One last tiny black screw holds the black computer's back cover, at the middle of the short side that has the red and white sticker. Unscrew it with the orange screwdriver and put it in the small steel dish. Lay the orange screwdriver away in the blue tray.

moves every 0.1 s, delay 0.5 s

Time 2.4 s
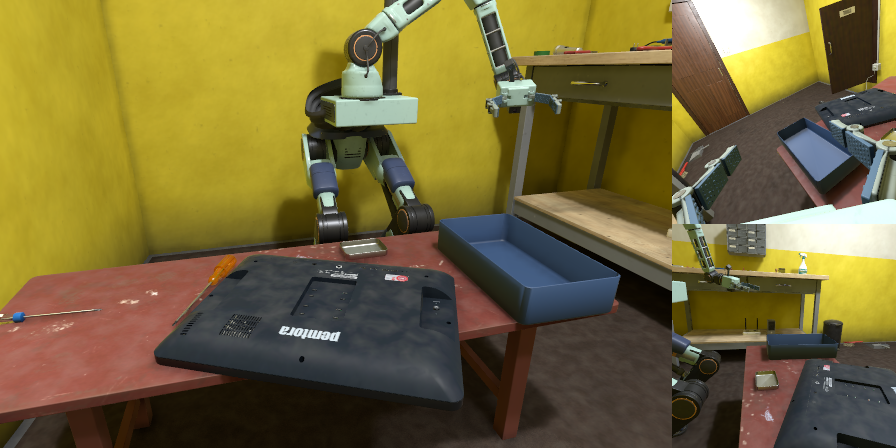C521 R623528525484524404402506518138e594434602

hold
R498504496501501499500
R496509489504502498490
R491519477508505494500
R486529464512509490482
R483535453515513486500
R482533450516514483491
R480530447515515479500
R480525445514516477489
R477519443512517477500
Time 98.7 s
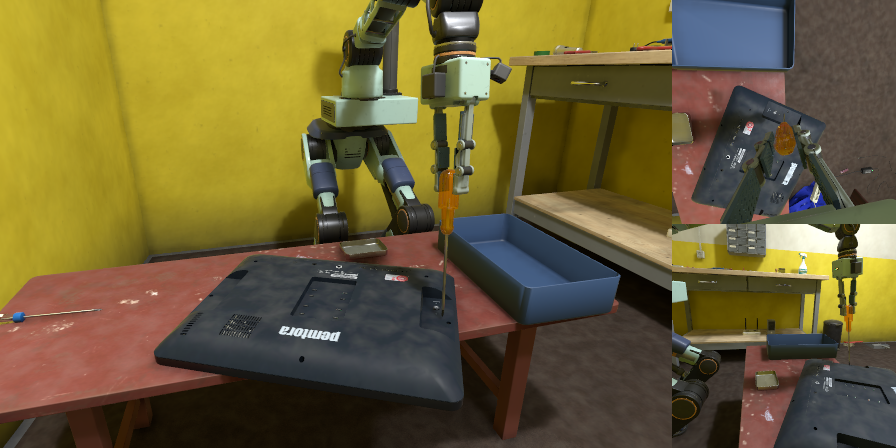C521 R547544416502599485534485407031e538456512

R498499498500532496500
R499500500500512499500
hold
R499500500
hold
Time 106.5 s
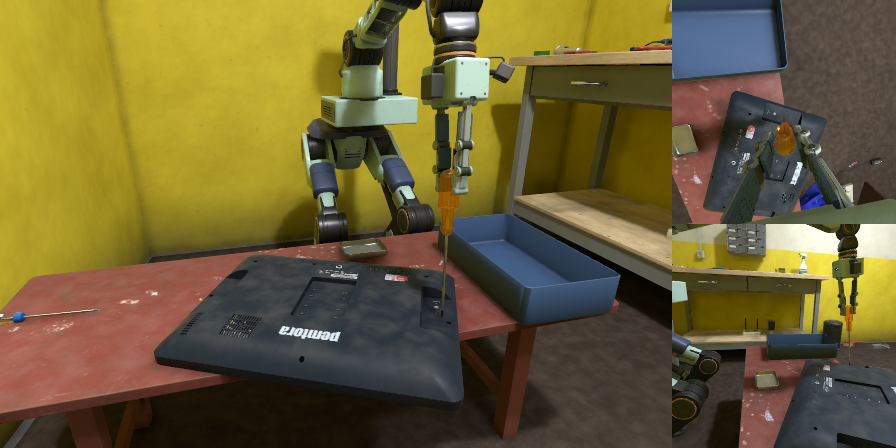C521 R547544415502599485524485404031e539457512

R500500500500511498500
hold
hold
hold
hold
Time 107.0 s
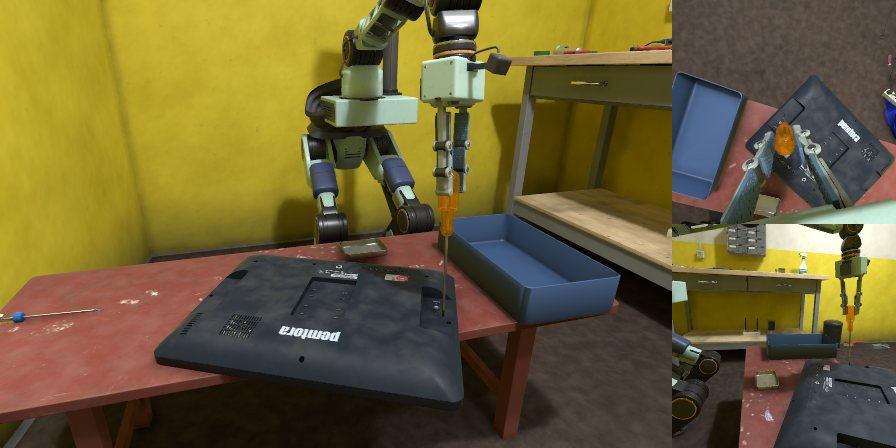C521 R546543413502599485424492435031e541462510

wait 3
R504501494500498501500
R508502489500496501500
R505504492500495501500
R501503497500495500500
R501501499500496500500
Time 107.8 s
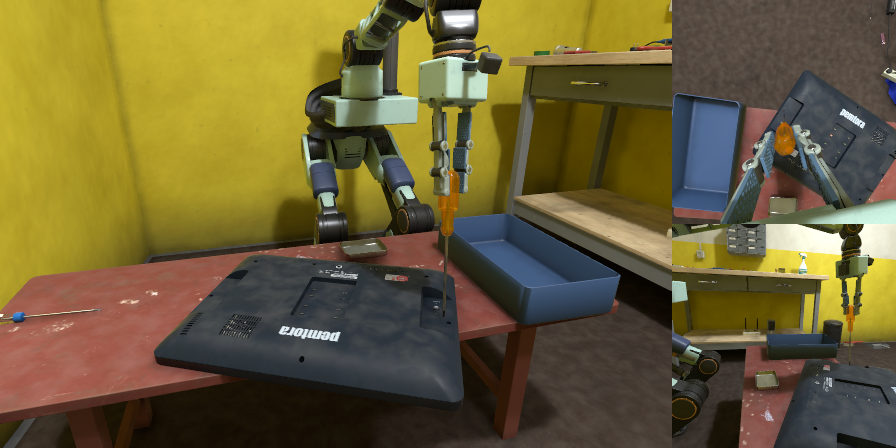C521 R546543413502599485418493443031e541462510

hold
hold
hold
hold
R500501500
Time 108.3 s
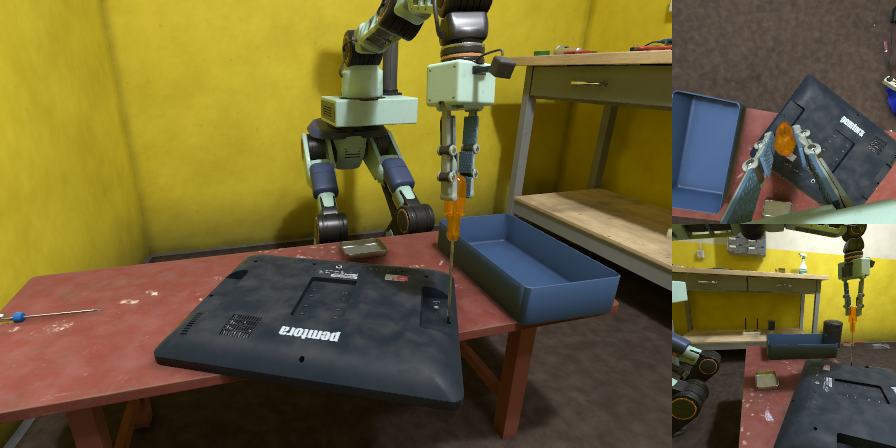C521 R548545410502599485422492437031e538472507

R501502500
R501502500
R500501500
hold
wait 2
R501502502500491501500
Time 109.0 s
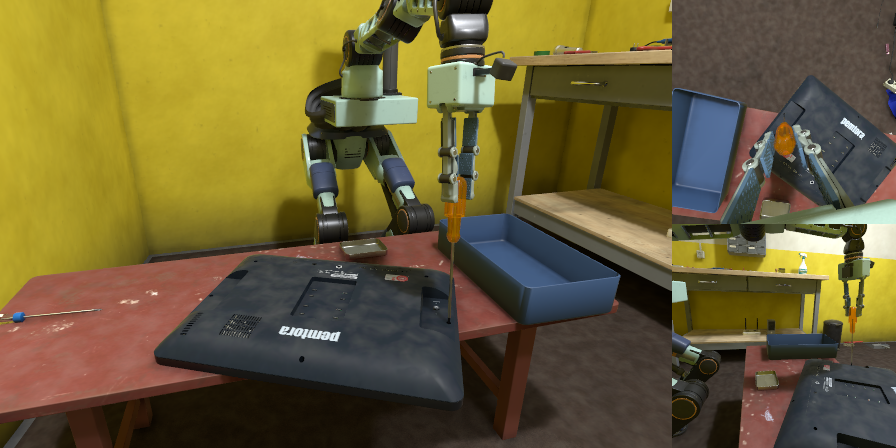C521 R548545410502599485423492436031e538473507

R501503503499479503500
R502503505499464506500
R502503505499451508500
R501503506500445509500
R500504506500445509500
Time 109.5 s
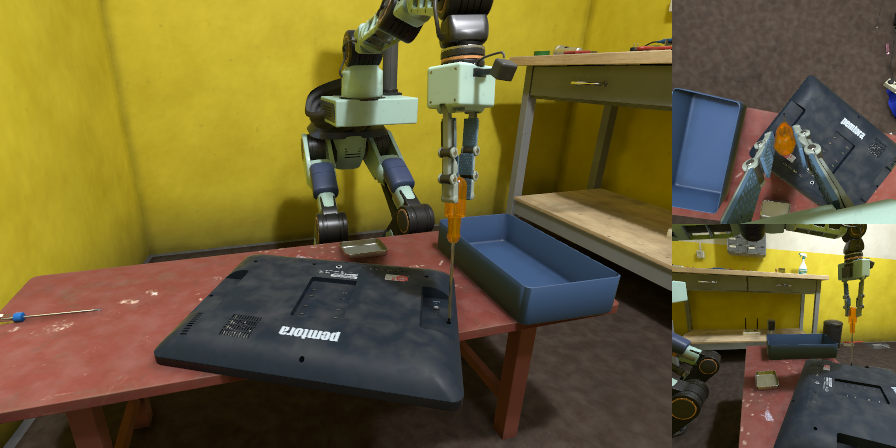C521 R548545410502599485424492435031e538473507

R499504506500444509500
R498504506500445509500
R496504506500445508500
R496504505500446508500
R495504504500445509500
